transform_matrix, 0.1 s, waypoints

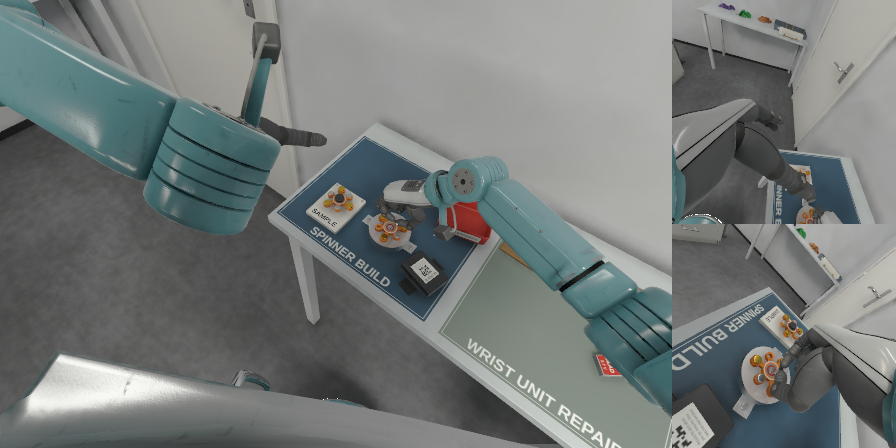R 520 -43 47, 0 0 -100, 46 89 0, 1, tips 18 34 107, 19 55 109, 6 44 66. L 420 143 336, 72 -36 -59, -23 -93 29, 96, tips 15 12 123, 21 -106 124, 4 -106 125. Base. Camera 114 13 626, 54 10 -83, 18 -98 0
right matrix: -0.888 0.460 -0.002 0.520 0.460 0.888 0.000 -0.043 0.002 -0.001 -1.000 0.047; gripper: 0.001; thumb: 0.018 0.034 0.107; index: 0.019 0.055 0.109; middle: 0.006 0.044 0.066
left matrix: 0.650 -0.231 0.723 0.420 0.071 -0.930 -0.361 0.143 0.756 0.286 -0.588 0.336; gripper: 0.096; thumb: 0.015 0.012 0.123; index: 0.021 -0.106 0.124; middle: 0.004 -0.106 0.125
base: 0.000 0.000 0.000

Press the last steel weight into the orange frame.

right matrix: -0.898 0.439 -0.001 0.517 0.439 0.898 0.000 -0.027 0.001 0.000 -1.000 0.045; gripper: 0.000; thumb: 0.018 0.037 0.105; index: 0.020 0.051 0.106
left matrix: 0.644 -0.234 0.728 0.420 0.070 -0.930 -0.361 0.143 0.762 0.283 -0.583 0.336
